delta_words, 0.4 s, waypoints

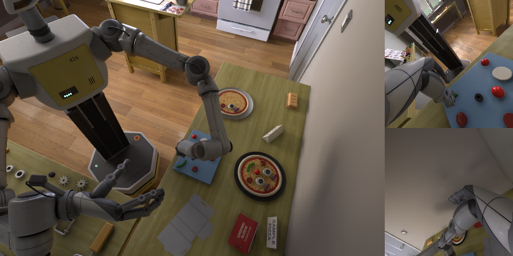R -121 486 172, 66 17 73, 74 -2 -67, 104, tips 9 -10 133, 25 112 135, 7 113 135, -11 113 131. L -23 905 434, -2 100 1, 82 3 -57, 8, tips 17 -33 122, 18 -68 123, 7 -47 80, -11 -43 71. Camera 1831, 0 84 54, 100 0 0

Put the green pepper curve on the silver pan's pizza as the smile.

R near 1 tipaway 0 L left 24 down 23 near 32 cw 18 open 1t500500500i500500500m500499499r500500499
